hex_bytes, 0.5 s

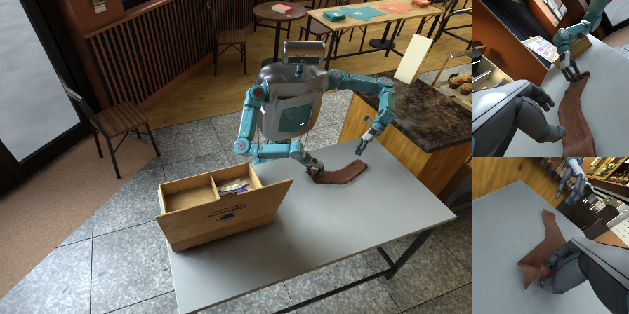R 407 1145 1012, 9 100 -1, 99 -9 -8, 16, tips 16 28 125, 21 59 126, 4 59 125. L 650 1050 1090, -21 95 -22, 66 31 69, 45, tips 15 -17 124, 21 -77 125, 4 -77 125. Base. Camera 1162, -1 70 71, 100 2 0

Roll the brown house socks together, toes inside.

7FD83680678080B7FEFFF7F78677F380279B7F580079F801800800800800800800875800800800800800800800800800800800800
